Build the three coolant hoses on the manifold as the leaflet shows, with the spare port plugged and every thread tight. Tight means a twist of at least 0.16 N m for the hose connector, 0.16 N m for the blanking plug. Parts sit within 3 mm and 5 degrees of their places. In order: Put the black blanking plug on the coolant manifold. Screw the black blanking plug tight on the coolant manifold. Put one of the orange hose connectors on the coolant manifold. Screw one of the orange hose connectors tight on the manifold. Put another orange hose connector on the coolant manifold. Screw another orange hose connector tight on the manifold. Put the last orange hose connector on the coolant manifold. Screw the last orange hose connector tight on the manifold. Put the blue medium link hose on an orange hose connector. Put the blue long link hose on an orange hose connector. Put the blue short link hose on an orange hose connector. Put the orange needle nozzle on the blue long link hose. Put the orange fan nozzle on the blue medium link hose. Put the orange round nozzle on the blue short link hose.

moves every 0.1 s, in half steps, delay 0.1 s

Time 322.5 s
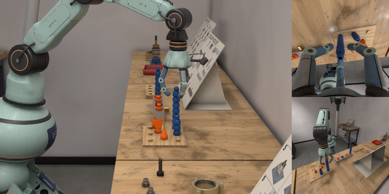C515 R528599652500600500435500424042t500472646i525515646m475515647e451515687

Rt500505500i496498500m504497500
hold
Rt500505500i496498500m505497500
Rt500505500i496497500m505497500
Rt500505500m505497500
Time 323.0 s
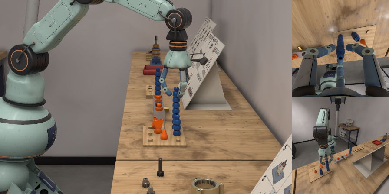C515 R528599652500600500435500424030t500478647i521512646m480512647e451515687

Rt500505500i496497500m505497500
Rt500505500i496498500m505497500
Rt500505500i496498500m505497500
Rt500499500i496498500m501500499
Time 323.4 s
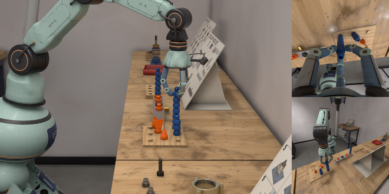C515 R528599652500600500435500424021t500482647i517510647m484509648e451515687

Rt500513493i484491491m518490489
Rt500526484i470482477m532481475
Rt500529482i468481473m534480472
Rt500525485i471484478m531482476
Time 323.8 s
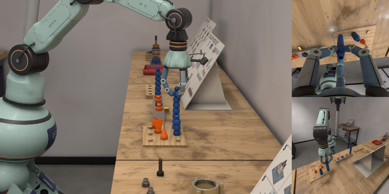C515 R528599652500600500435500424017t500484646i515508646m486509646e451515687

Rm530482477
Rt500524486
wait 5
R500498500
R500486500
R500468500
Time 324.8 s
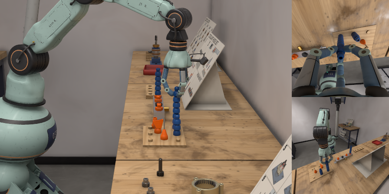C515 R528599652500600500435500424017t500484646i515509646m486509646e451515687

R497450505
R495438520t500526485i470483477m531480475
R486442556t500529481i467481472m535478470
R478456591502500501500t500531478i464479467m538477465
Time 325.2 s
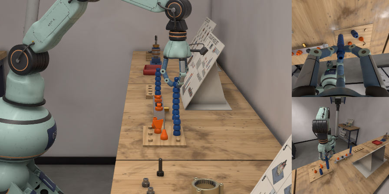C515 R527587655500600500435500424017t500484646i515509646m486509646e446510690

R473472611t500533477i462478465m539476463
R471482615
R470488617
R471488615
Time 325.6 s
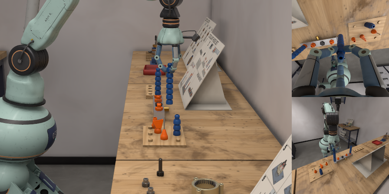C515 R521582680500600500435500424017t500485645i515509645m486509646e437502701

R470490617
R471490615
R473492611
R474496599
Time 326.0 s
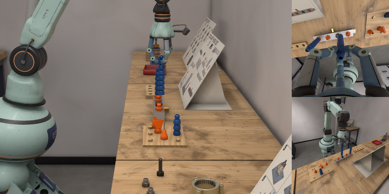C515 R514580705501600500435500424017t500485645i515509645m486509646e429497709

R480508573
R489518541
R498516519
R500506504500500500500
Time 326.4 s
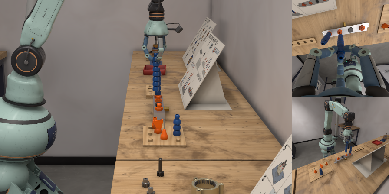C515 R511582719500600500435500424017t500485645i515509645m486509646e427496711

hold
hold
R507504499
R512510497501500503500
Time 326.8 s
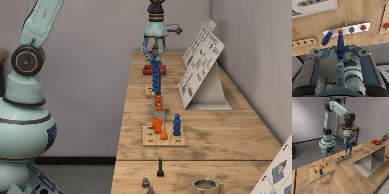C515 R511582719500600500435500424017t500485645i515509645m486509646e427496711

R515512496
R512512497499500502500
R507512499
R503514499
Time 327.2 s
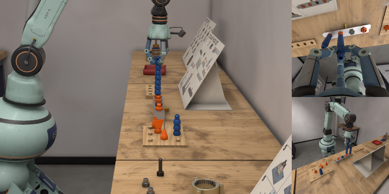C515 R514585719499600500435499424017t500485645i515509645m486509646e432498711

R500516500
R500516500
R500518500
R500518500
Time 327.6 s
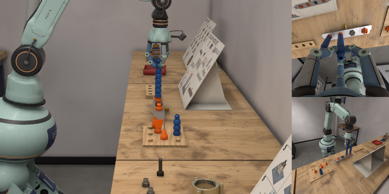C515 R514589719499600500435499424017t500485645i515509645m486509646e433499711

R498520499
R500526500
R500530500
R501532498
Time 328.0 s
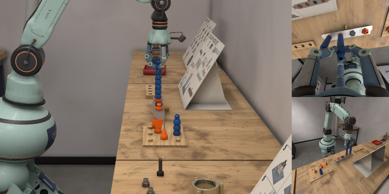C515 R514590719500600500435500424017t500485645i514509645m486509646e433499711

hold
R501530498
R501520498
R501510498
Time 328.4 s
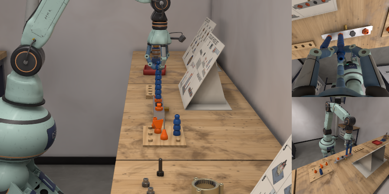C515 R514589719500600500435500424016t500485645i514509645m486509646e433499711

R501500498
R501492498
R501490498
Rm540477462
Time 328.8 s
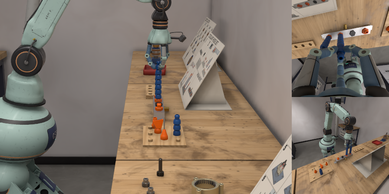C515 R514589719499600500435499424017t500485645i514509645m486509646e433499711

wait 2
Rt500518491i478487486m523486485
Rt500499500i499500500m500499500
Rt500498500i501501500m498501500
Rt500497499i503502499m497502499
Rt500491500i509505500m492505499
Rt500488500i510505500m491505499
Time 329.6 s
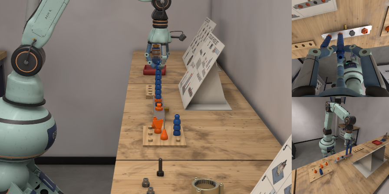C515 R514588718499600500435499424024t500481646i517510645m482511647e432499711

Rt500492501i507503501m493504500
Rm497502501
hold
hold
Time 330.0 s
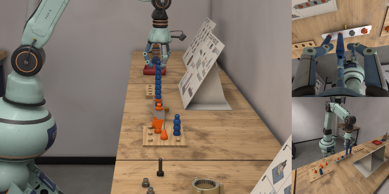C515 R514588718499600500435499424042t500471646i525514646m474515647e432499711

Rm501499500
hold
R500492500
R502478501
R501462498
R502448492501500498500
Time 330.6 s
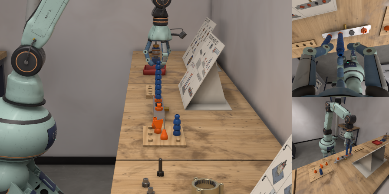C515 R514583718499600500435499424042t500471647i525514646m475514647e431498711

R506458465
R512484426
R518512400
R518530395
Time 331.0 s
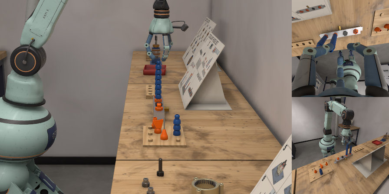C515 R516579704499600501435500424042t500471647i525514646m475514647e432498707

R517536397
R517538397
R518540395
R518542395
